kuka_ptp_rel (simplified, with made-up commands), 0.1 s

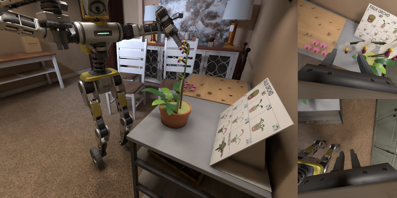R joints 149 73 -115 130 -64 100 26, 304 -279 1165, 14 0 -99, 49 -87 7, 19. L joints 104 69 -84 123 -113 95 78, 461 328 1145, 56 27 -79, 47 -88 4, 64. Torso joints 451. Base. Camera 1019 -420 1244, -66 59 -46, 66 75 0

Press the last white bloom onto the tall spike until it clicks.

L: PTP_REL {A1 0.09, A2 2.02, A3 1.35, A4 -1.30, A5 3.37, A6 -2.85, A7 -5.12}
L: GRIP(66.2)
